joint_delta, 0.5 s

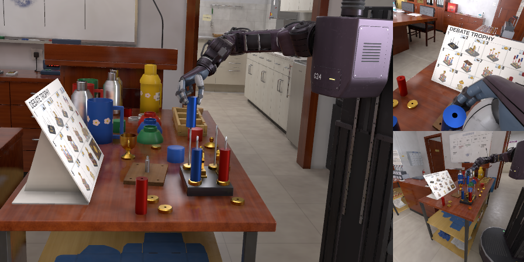R joints 63 78 -72 133 48 -53 94, 450 -197 999, 14 49 -86, 96 -29 -1, 23, tips 13 19 105, 21 54 106, 6 55 105, -9 36 47, -18 35 43. Torso joints 683. Base. Camera 1051 1065 1245, -43 -87 -23, -90 43 5

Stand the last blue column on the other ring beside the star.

R484496494496476510510485t501512497i499494498m500494498r500500500l500500500 B500500500
